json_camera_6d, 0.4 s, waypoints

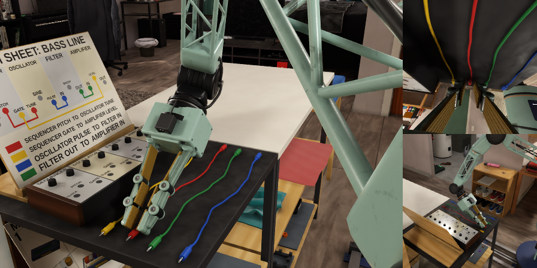R -120 164 763, -35 86 -37, 88 17 -44, 25. Camera 1298, -2 -92 -40
{"arm": {"position": [-0.120, 0.164, 0.763], "rotation": [0.318, 0.476, 0.820, 0.882, 0.169, -0.441], "gripper": 0.025}}

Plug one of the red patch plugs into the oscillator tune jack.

{"arm": {"position": [-0.120, 0.167, 0.764], "rotation": [0.320, 0.472, 0.821, 0.881, 0.171, -0.441], "gripper": 0.000}}
